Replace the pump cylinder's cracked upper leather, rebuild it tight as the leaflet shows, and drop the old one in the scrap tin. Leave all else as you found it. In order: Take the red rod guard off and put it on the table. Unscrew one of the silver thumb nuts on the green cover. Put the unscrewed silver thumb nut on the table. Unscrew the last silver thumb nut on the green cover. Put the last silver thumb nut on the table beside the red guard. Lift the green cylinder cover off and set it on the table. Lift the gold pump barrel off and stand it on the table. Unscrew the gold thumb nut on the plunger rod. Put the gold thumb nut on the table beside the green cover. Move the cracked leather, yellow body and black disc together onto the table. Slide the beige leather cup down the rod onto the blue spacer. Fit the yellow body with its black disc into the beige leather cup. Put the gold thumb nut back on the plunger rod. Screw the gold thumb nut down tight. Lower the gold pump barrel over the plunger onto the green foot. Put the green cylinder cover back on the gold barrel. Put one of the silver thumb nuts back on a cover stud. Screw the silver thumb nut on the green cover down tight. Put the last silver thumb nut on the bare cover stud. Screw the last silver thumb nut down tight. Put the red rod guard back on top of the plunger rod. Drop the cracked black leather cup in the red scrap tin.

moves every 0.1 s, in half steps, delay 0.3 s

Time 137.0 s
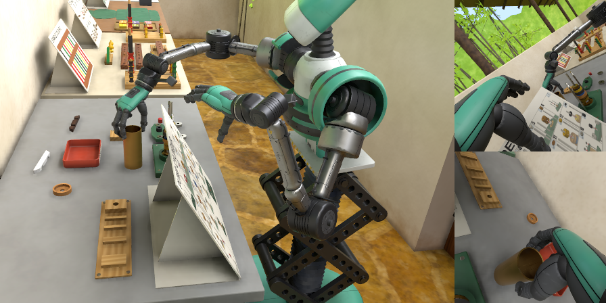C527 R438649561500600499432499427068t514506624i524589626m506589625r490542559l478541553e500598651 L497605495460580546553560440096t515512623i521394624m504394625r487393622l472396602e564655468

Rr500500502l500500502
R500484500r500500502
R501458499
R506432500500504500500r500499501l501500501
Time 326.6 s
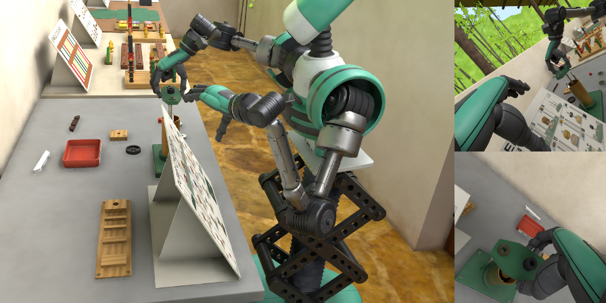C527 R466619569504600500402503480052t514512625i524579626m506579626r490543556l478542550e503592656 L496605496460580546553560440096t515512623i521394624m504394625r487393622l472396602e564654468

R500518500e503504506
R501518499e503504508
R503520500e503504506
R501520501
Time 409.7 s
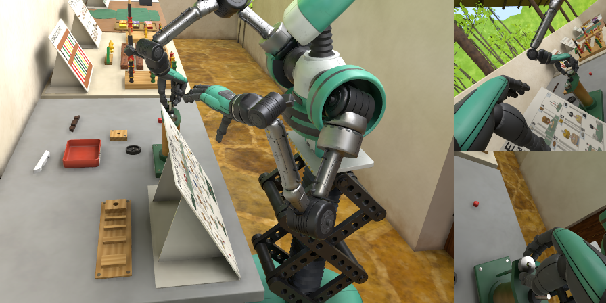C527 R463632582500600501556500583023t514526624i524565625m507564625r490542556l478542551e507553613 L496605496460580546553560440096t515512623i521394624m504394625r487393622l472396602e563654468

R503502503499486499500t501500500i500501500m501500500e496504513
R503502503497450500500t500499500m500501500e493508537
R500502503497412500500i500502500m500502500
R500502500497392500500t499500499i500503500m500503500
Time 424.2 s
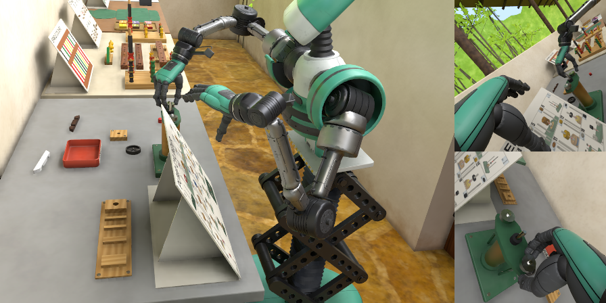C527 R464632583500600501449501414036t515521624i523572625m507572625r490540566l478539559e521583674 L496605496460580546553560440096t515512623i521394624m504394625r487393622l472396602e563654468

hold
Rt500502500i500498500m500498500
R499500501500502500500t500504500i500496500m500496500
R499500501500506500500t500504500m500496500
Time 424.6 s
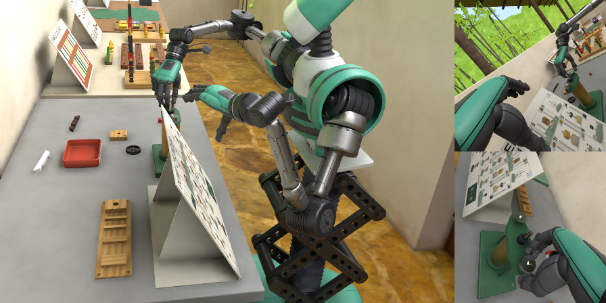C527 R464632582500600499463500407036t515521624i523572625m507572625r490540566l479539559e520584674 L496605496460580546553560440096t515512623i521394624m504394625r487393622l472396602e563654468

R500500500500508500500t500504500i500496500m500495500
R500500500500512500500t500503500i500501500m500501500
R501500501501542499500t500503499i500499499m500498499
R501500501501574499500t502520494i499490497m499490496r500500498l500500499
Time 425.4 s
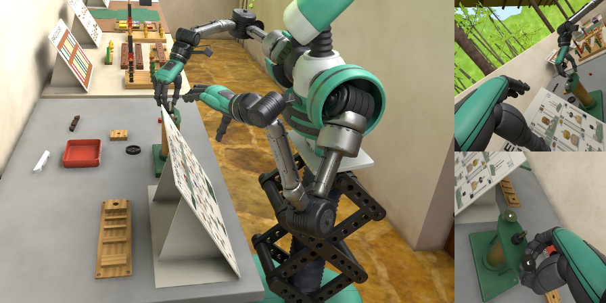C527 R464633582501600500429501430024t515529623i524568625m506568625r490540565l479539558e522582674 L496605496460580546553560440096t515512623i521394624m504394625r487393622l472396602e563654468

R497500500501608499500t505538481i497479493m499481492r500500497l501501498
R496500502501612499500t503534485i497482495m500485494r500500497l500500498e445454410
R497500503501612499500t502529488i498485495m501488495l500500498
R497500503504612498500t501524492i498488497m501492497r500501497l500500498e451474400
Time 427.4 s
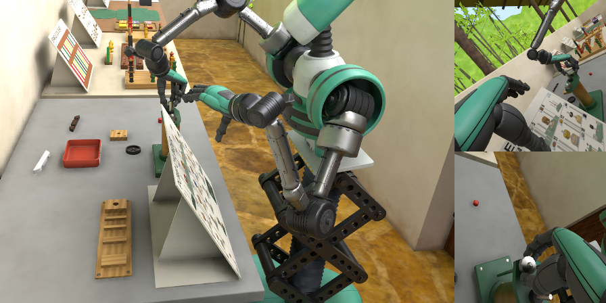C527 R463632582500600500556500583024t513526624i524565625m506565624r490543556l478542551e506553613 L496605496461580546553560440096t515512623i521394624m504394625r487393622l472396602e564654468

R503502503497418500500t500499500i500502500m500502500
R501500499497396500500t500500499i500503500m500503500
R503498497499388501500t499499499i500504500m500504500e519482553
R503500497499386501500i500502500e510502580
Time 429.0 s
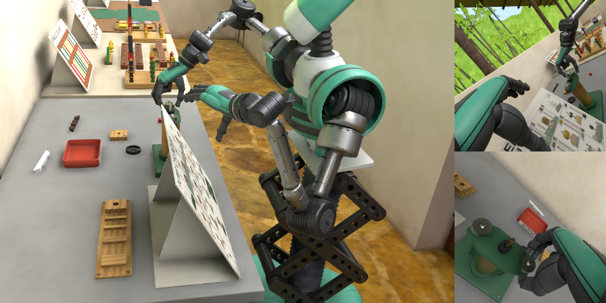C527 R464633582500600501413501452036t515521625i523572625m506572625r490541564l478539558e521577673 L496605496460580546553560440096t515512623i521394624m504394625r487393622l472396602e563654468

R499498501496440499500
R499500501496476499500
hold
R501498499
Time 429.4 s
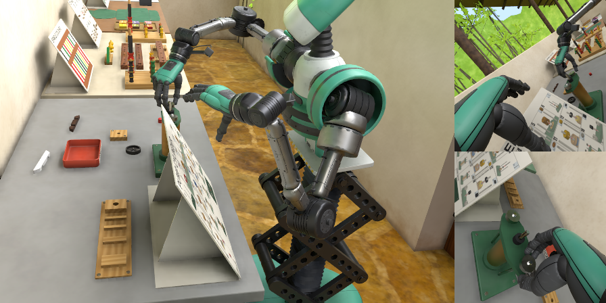C527 R464632582500600501458501409036t515521625i523572625m506572625r490540566l478539559e520584674 L496605496460580546553560440096t515512623i521394624m504394625r487393622l472396602e564654468

hold
hold
R500500500500502500500t500505500i500496500m500495500
R500500500500506500500t500506500i500495500
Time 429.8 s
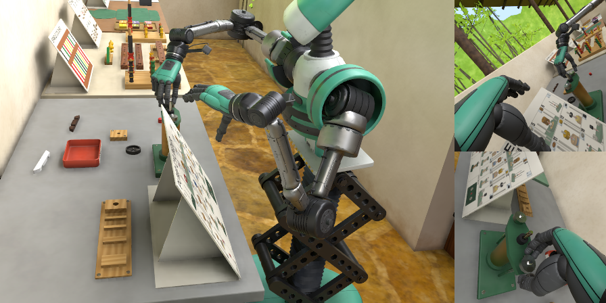C527 R464632582500600499463500407036t515521625i523572625m506572625r490540566l478539559e520584674 L496605496460580546553560440096t515512623i521394624m504394625r487393622l472396602e564654468

R500500500500506500500m500495500
R501500501500512500500t500504499i500499500m500498499
R501500501501542499500t502516495i499493498m500492497r500501498l501500499
R499500501501572499500t503529489i498486496m499486494r500500497l501500497
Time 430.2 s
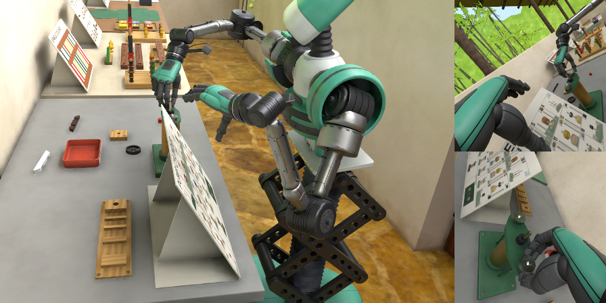C527 R464632582500600499460499408027t515526625i524569625m506568626r490540566l478539559e521584674 L496605496460580546553560440096t515512623i521394624m504394625r487393622l472396602e563654468

R500500500501588501500t505534486i498482494m499482492r500500497
R500500500501592501500t505535485i497480494m499481492r500500497l501500497
R497500500501596499500t505533486r500500497
R496500502501602499500t505531487i497483494m500483493r500500497l500500498e457458446
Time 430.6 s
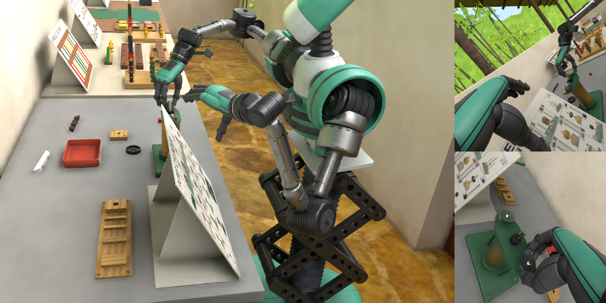C527 R464633582500600500424500435023t514530623i524568625m505567625r490540563l479539557e522582674 L496605496460580546553560440096t515512623i521394624m504394625r487393622l472396602e564654468

R497500503501606499500t504527490i498486496m501487495r500500497l500500498
R497502503501608499500t503521493i499490497m501490497l500500498e448452415
R497502503501610499500t503516495i498492498m500493498r500501497l500501498
R499502504501610499500t505512497i498495499m499495498l500501498
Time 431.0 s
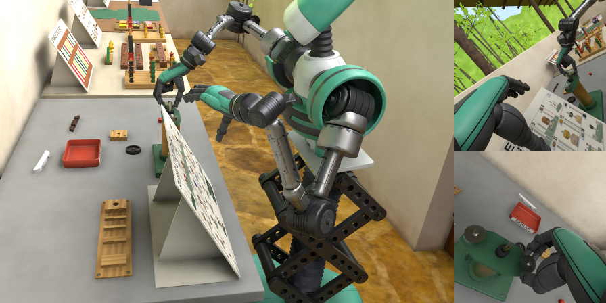C527 R464632582500600499400501503023t514528624i524566625m506566625r490540560l479539554e513574664 L496605496460580546553560440096t515512623i521394624m504394625r487393622l472396602e563655468

R499502504501608499500t507509498i499498499m499497499e459484407
R499502501501608496500t510508499m500501500r499501499l500501499e473470403
R497502497501608496500t511509498m500499500e486462407
R494502497501608499500t512515496i499495499m500497499r499502499e493468417
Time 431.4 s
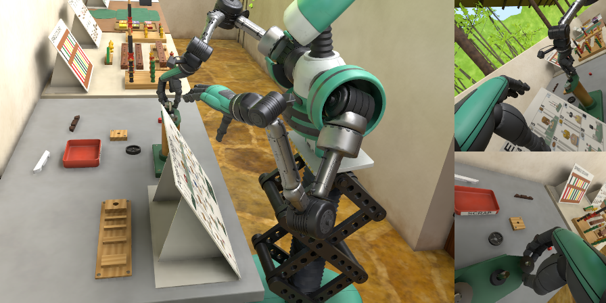C527 R464633583500600499433500575022t509527624i524566625m506563624r491541557l479540552e504568645 L497604496460580546553560440096t515512623i521394624m504394625r487393622l472396602e563654468

R493500499501604499500t512521494i499493499m500494498e496480431
R492500500500590497500t514522494i498492498m500494498e497490448
R493502502499578499500t516519495m500497499e506480453
R492502503499564499500t516514496i499494498m500499499e521460443
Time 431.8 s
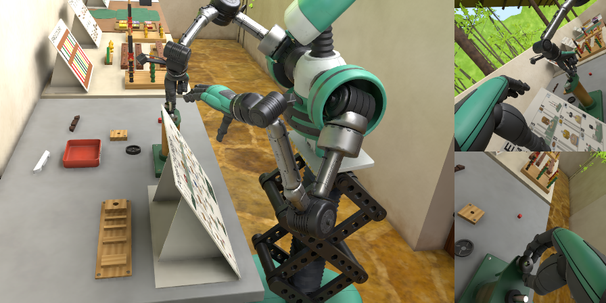C527 R465633583500600501505499600019t507529623i524565625m506561623r490542556l478541551e502561628 L497605496460580546553561440096t515512623i521394624m504394625r487393622l472396602e563655468

R490500505497536500500t514509498i499497499m500502500e519468460
Rt513505500i500498500m500504502
Rt509502501i500499500m500504502
Rt509501501i501500500r500500501
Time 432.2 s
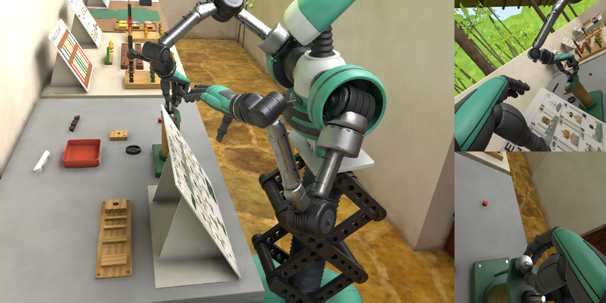C527 R465633582500600501547499588016t507531622i523565625m506560623r490543556l478541551e505556617 L497605495460580546553561440096t515512623i521394624m504394625r487393622l472396602e563655468

Rt506502500m500501500
Rt503502500i499500500m500499499r500500499
Rt502501500i499501500r500500499
Rt503500500i499502500m500500499
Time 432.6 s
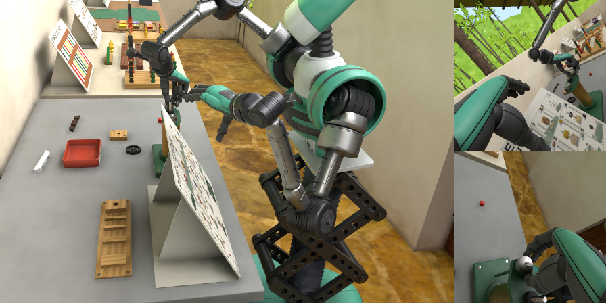C527 R465633583500600500547500588021t504529623i524565625m506564624r490542557l478541551e505555618 L497605496460580546553561440096t515512623i521394624m504394625r487393622l472396602e563654468

Rt505499500i500503500m500502500
Rt505498500i500503500m500503500
Rt509492501i501508500m500509501r500499502l500499502
Rt513489502i501509501m500511502r500499504l500499503
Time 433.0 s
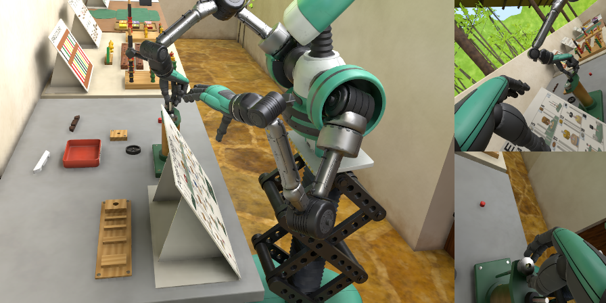C527 R464633583500600501548500588023t501527622i522567625m506563623r490542556l478541551e505555618 L496605496460580546553560440096t515512623i521394624m504394625r487393622l472396602e563654468

Rt515490501i501506500m500509501r500499503l501497504
Rt508495501i500502500r500499506l501499505
Rt502500500m500502500
Rt498502500r500499505l500501503
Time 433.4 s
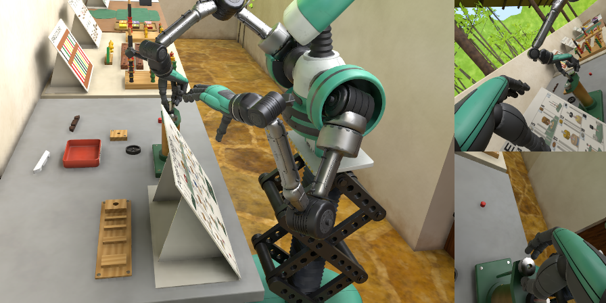C527 R464633583500600500548500588043t514517624i524576625m506574625r490541560l478540554e505555618 L496605496460580546553560440096t515512623i521394624m504394625r487393622l472396602e563654468

Rt498502500r500500502l500500502
R500498500r500500502
R500488500
R500466500
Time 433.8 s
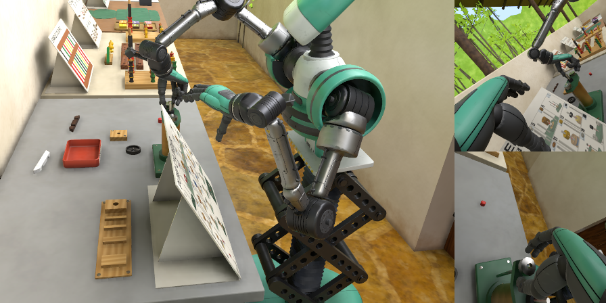C527 R464633583500600500548500588044t515517624i523576625m506576625r490540565l478539559e505555618 L496605496460580546553560440096t515512623i521394624m504394625r487393622l472396602e563654468

R500450497500492500500
R503448491500470500500
R505456486500446500500
R505470480500426500500e526470508
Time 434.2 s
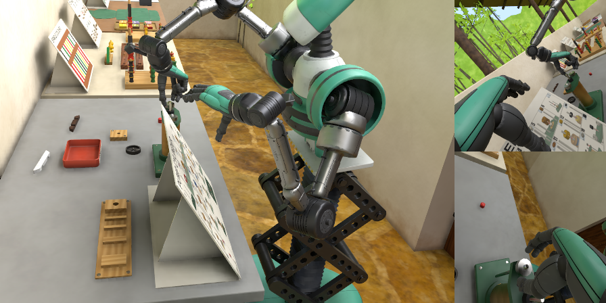C527 R463626583500600499546501589044t515517624i523576625m506576625r490540566l478539559e506553618 L496605496460580546553560440096t515512623i521394624m504394625r487393622l472396602e563654468

R505482477500416503500e526470513
R506488476500412503500e525476523
R506490476499412501500e522482535
R505492477499412501500e509500549
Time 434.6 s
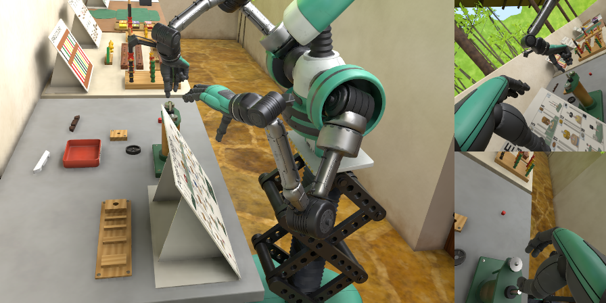C527 R464620579500600500497500600044t515517624i523576625m506576625r490540566l478539559e511547620 L496605496460580546553560440096t515512623i521394624m504394625r487393622l472396602e563654468

R503492476499414501500e501510561
R505496477499414501500e494524568
R505498477499412501500e495532572
R505500477499412501500e501532569
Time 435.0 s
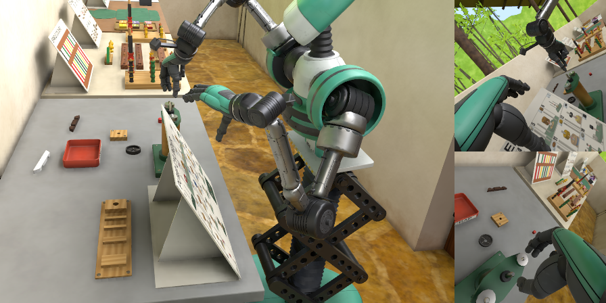C527 R465618573500600500435500576044t515517624i523576625m506576625r490540566l478539559e513547630 L496605496460580546553560440096t515512623i521394624m504394625r487393622l472396602e563654468

R505500477499414501500e508528565
R505500477499414501500e508530562
R506502476497412500500e506538561
R506504476497412500500e503542555
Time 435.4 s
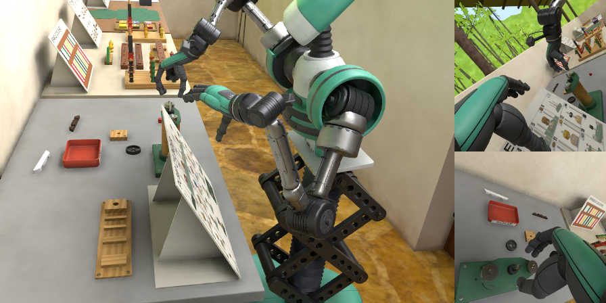C527 R466618568500600500402500520044t515517624i523576625m506576625r490540566l478539559e514553645 L496605496460580546553560440096t515512623i521394624m504394625r487393622l472396602e563654468

R504508479499414499500e499546545
R502508477499414499500e494546536
R502512477497418500500e489544523
R502512480497430500500
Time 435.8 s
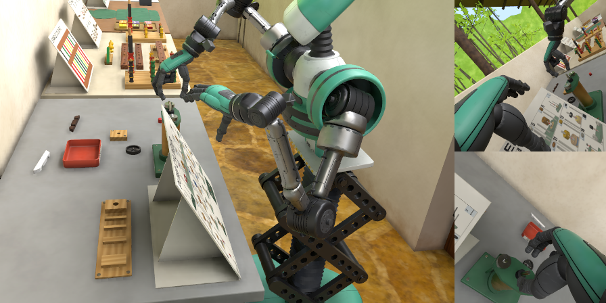C527 R468618563500600501410500456044t515517624i523576625m506576625r490540566l478539559e514561656 L496605496460580546553560440096t515512623i521394624m504394625r487393622l472396602e563654468

R502516486499444499500
R501520490499462499500
R501518493499476499500
hold
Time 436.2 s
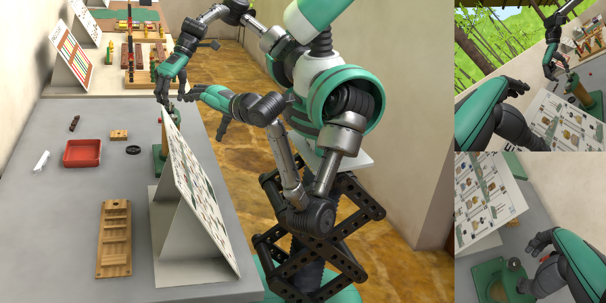C527 R468621558500600501445500416044t515517624i523576625m506576625r490540566l478539559e511569659 L496605496460580546553560440096t515512623i521394624m504394625r487393622l472396602e563654468

R500502500
hold
hold
R501520499
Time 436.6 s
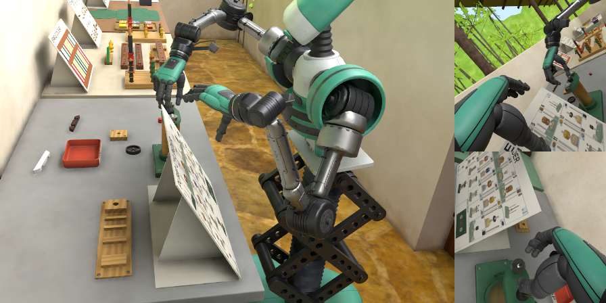C527 R468624557500600500455500411044t515517624i523576625m506576625r490540566l478539559e510572658 L496605496460580546553560440096t515512623i521394624m504394625r487393622l472396602e563654468

R503538494
R501542496
R500536497e496504496
R501520499
hold
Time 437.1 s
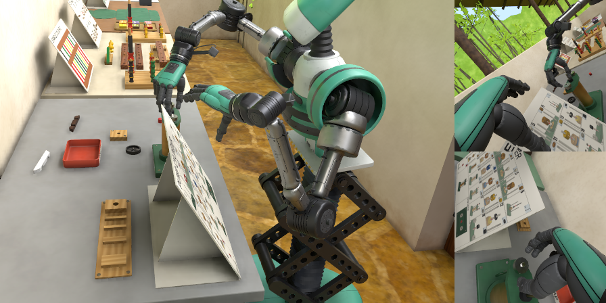C527 R469629557500600500454500411044t515517624i523576625m506576625r490540566l478539559e509574658 L496605496460580546553560440096t515512623i521394624m504394625r487393622l472396602e563654468

hold
hold
hold
R499500501500502500500t500502500i500498500m500498500
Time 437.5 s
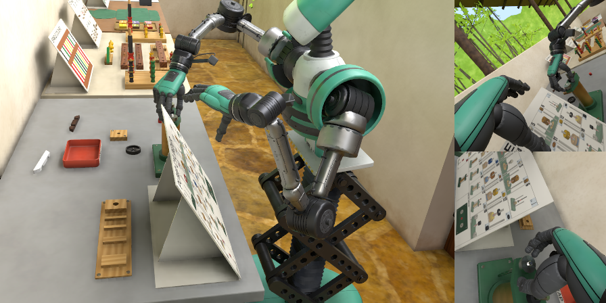C527 R469633557500600500454500411044t515517624i523576625m506576625r490540566l478539559e508574658 L496605496460580546553560440096t515512623i521394624m504394625r487393622l472396602e563654468

R497500500500506500500t500508500i500492500m500492500
R500498500500508500500t500502500i500498500m500498500
R500498500500512500500t501512498i500495499m500495498r500500498l501500499
R500500500500540500500t500500501i500499500m500498500r500500499l501500500
R500502500500568500500t500502501i500497501m500496501r500500501e501472482
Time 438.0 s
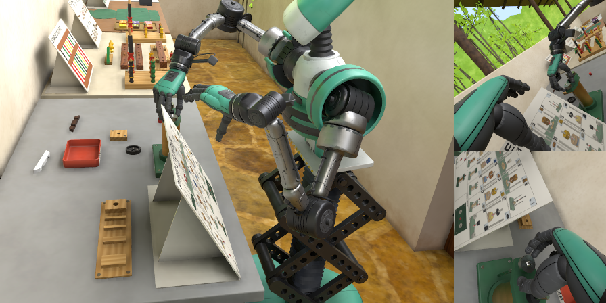C527 R468633557500600500452500412035t515521624i523571625m506572625r490540566l478539559e508573658 L496605496460580546553560440096t515512623i521394624m504394625r487393622l472396602e563654468

R501500499500586500500t500496501i500498501r500500501l500500501e490474466
R501498499501598499500i500496500m500496500
R500498500503602500500t501518496i499492498m500493498r500500499l500500499
R500500500503604500500t503536488i498484495m499485494r500500497l500500497e479462409
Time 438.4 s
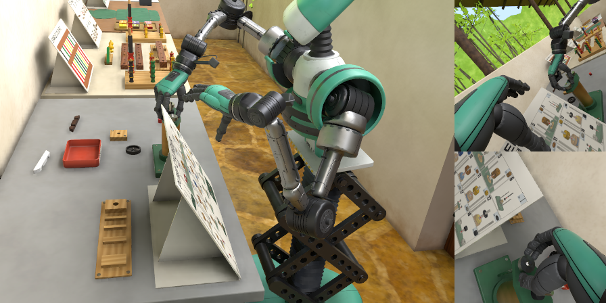C527 R468633557501600499424500435030t515524625i523569626m506569625r490540566l479539559e508569654 L496605496460580546553560440096t515512623i521394624m504394625r487393622l472396602e563654468

R500498500503604500500t506546478i497478492m499480490l501500497
R499498501503604500500t508536484i498483494m499483492r500500497l501501497e484476400
R499498501503576500500t509528489i498487496m500487494r500500497
R500498503503536500500t511523492i498491497m500490496r500500497l500500498
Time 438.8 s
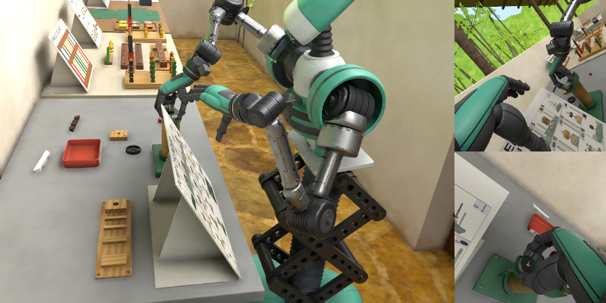C527 R469633556501600499400501505023t511528624i524566625m506566625r490540564l479539558e504562636 L496605496460580546553560440096t515512623i521394624m504394625r487393622l472396602e563654468

Rt512516495i498494498m500493497r500500497l500500498
Rt512512498i498496499m500495498r500500497l500500498
Rt510508499i499498500m500497499
Rt503504500i500498500m500499500r500500499
